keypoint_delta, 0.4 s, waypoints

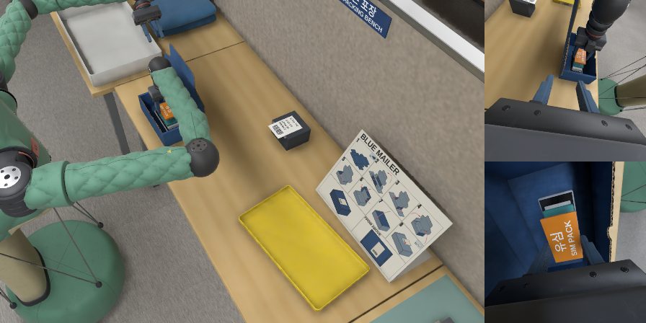R -298 1351 1312, -1 100 -1, -86 -1 -51, 56. L -345 1185 1554, 38 62 -69, -87 -2 -50, 44. Base. Camera 1421, 1 79 61, 100 -1 0

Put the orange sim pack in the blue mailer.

R499519499491500496509501507 L500499499500501501500501501 B500500500
